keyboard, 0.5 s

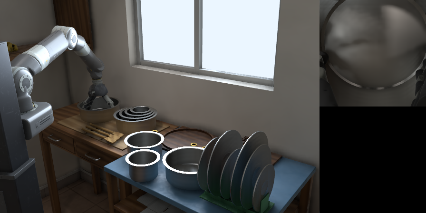R -385 679 1856, 1 100 -1, -92 2 38, 152, tips 0 -100 170, 30 106 170, 0 111 167, -30 107 169. Base. Camera 721, -1 34 94, 100 4 0

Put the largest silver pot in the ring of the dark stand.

> r1 thumb 0 -10 -8 index 0 1 -1 middle 0 3 -2 ring 0 2 -1
